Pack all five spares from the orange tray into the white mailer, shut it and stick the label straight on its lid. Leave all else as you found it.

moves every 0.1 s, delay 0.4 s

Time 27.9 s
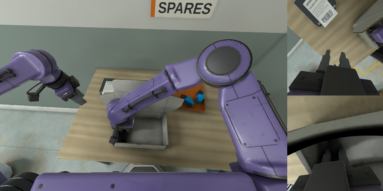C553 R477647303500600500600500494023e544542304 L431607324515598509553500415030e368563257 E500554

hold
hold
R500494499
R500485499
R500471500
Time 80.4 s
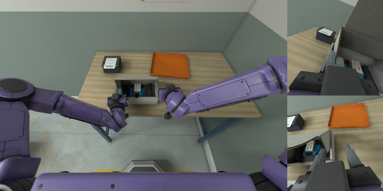C553 R528614347493559580600498510060e595528288 L465624357490513599598486512006e402569303 E500554

R504477503492482487500e501485477
R503475503492482488500e507495484
R503475503492482488500e511503489
R502475503492482488500e511507495
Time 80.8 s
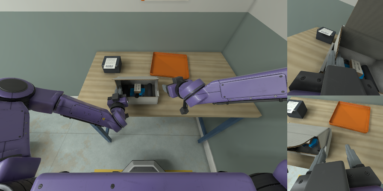C553 R534607347486568572594486531060e603523275 L465624357490513599598486512006e402569303 E500554

R501477502492481488500
R497478502492481488500
R494480502492482488500
R489482503492482488500
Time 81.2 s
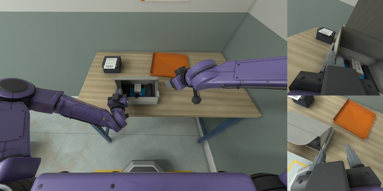C553 R535599348482577561582477552060e605520268 L465624357490513599598486512006e402569303 E500554

R483485503492482488500
R473488504492482488500
R464492504492482488500
R455495504492482488500
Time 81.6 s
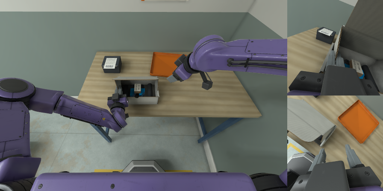C553 R534590349482586548562472573060e605522270 L465624357490513599598486512006e402569303 E500554

R451498504492482488500
R449499505492482488500
R449500505492483488500
R452500504492483489500
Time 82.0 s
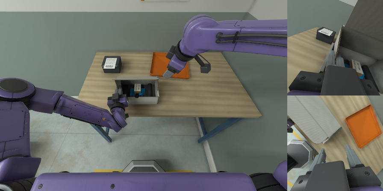C553 R526586350485592537543472586060e597520276 L465624358490513599598486512006e402569303 E500554

R455500503493483489500
R455503503495487492500
R454508503e455514515
R462514502499497499500
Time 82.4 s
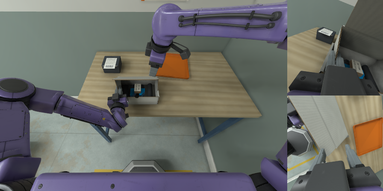C553 R507585352494597523517478596060e573519289 L465624357490513599598486512006e402569303 E500554

R474519501
R488523500
R496525497
R499526494
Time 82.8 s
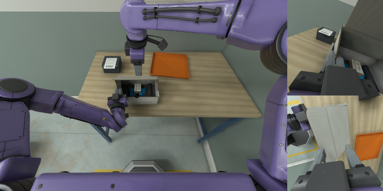C553 R493586353500599517501483599060e560522294 L465624357490513599598486512006e402569303 E500554

R500527493
R501529495
R501530500
R501529505
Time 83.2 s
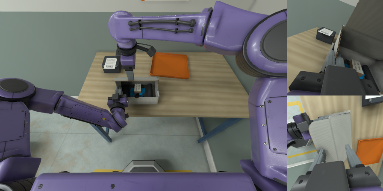C553 R486594352500599517500483599060e554526297 L465625358490513599598486512006e402569303 E500554

R501527510e497514509
R501524513e497515510
R501518513
R501507505
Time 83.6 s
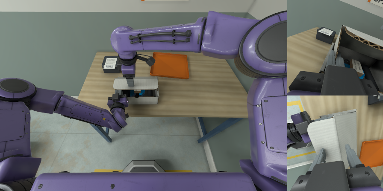C553 R485602350500599516500484599060e554527298 L465625358490513599598486512006e402569304 E500554

R501496496
R501488491
R501485490
R501489493
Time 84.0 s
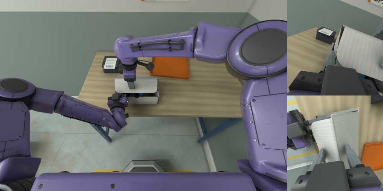C553 R486610353500599516500484599060e553532300 L465625358490513599598486512006e402569303 E500554

hold
hold
hold
L501499500500500500509
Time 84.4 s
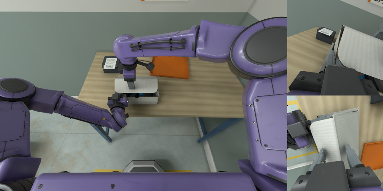C553 R486608351500599517500483599060e554530299 L465625358490513599598486512006e402569303 E500554

hold
hold
hold
L500500498
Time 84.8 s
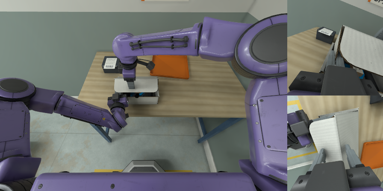C553 R486606350500599517500483599060e554529298 L465625358490513599598486512006e402569303 E500554

L501499492
L502498483e493510497
L503496472e488519493
L502495465e486526490
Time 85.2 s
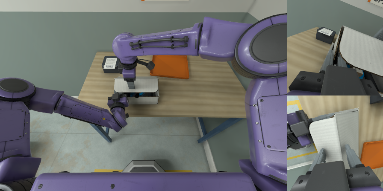C553 R486606350500599517500483599060e554529298 L465624358490513599598486512015e402569303 E500554

L495495467500500501500e483516489
L485495474499500504500
L472497485497500507500
L465498495496501509500
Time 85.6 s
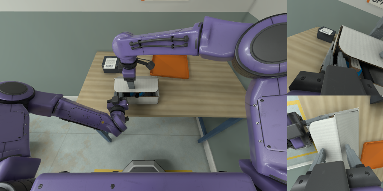C553 R486606350500599517500483599060e554528298 L466623349490513599598486512015e399574301 E500554

L467499508496501508500
L474501520497502507500
L485503530
L495504534499502502500
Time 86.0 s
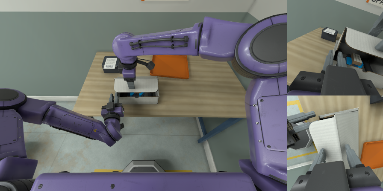C553 R486606350500599517500483599060e554529298 L458622343490515598599493512015e392572296 E500554

L505505530500505501500
L511505523500507500500
L514504513500508500500
L513503506500507500500
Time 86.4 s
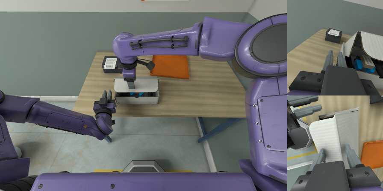C553 R486606350500599517500483599060e554529298 L452623351491517598600500510015e389563293 E500554

L509502501
hold
L502500500
hold
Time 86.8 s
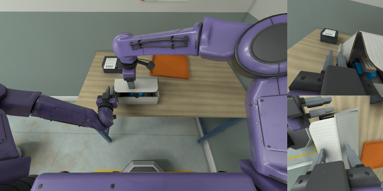C553 R486606350500599517500483599060e554529298 L455624357498517599600500502015e392561295 E500554

hold
hold
hold
hold
L501500501
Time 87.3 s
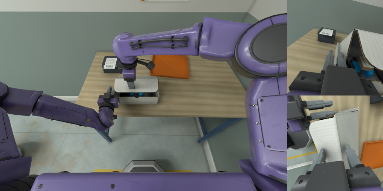C553 R486606350500599517500483599060e554529298 L457624357501517599600500499015e393561296 E500554

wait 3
L500501500
L500504500
L500507500
L500508500
L501506500
